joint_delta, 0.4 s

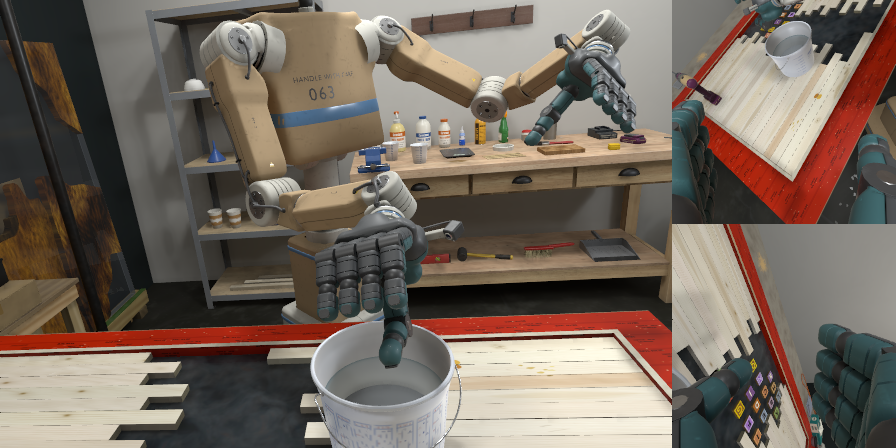R joints 20 6 85 -55 -64 80, 668 -435 296, 60 -74 -30, -3 -40 92, 69, tips 0 -49 180, 43 46 183, 14 46 183, -14 46 183, -43 46 183. L joints 39 38 81 88 -99 5, 598 217 439, 11 -76 -64, -92 16 -35, 156, tips 0 97 180, 43 -93 183, 14 -93 183, -14 -93 183, -43 -93 183. Torso joints 733. Camera 1029 -767 595, -74 58 -32, 64 76 -10

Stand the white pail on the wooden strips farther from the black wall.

R558430493582266498501t500500500i500500500m500500500r500500500l500500500 L500500501500500500500
